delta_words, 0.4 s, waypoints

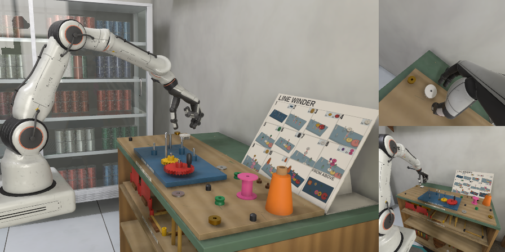R -16 303 1523, -1 100 -1, 91 1 42, 64, tips 21 24 177, 34 109 178, 9 109 178, -14 57 94, -31 56 85. Base. Camera 389, 0 20 98, 100 -2 0

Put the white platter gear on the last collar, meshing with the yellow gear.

R right 1 down 22 away 20 cw 3 tipright 1 close 1t500500500m500500500r500500500l500500500 B500500500
